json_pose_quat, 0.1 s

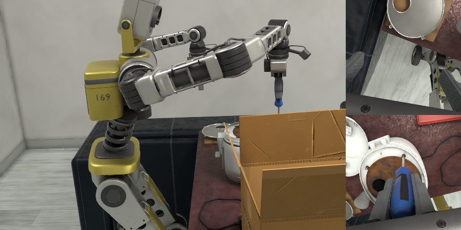R 496 -95 325, 1 3 -100, -25 -97 -3, 24. L 287 391 241, 0 0 -100, 0 -100 0, 110. Base. Camera 97 -1621 817, 3 94 -33, 100 -6 -7
{"right": {"position": [0.496, -0.095, 0.325], "rotation": [0.014, -0.992, 0.125, -0.006], "gripper": 0.024}, "left": {"position": [0.287, 0.391, 0.241], "rotation": [0.000, 1.000, 0.000, 0.000], "gripper": 0.110}, "base": [0.000, 0.000, 0.000]}

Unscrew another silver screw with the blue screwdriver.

{"right": {"position": [0.498, -0.095, 0.319], "rotation": [0.014, -0.993, -0.114, 0.002], "gripper": 0.000}}
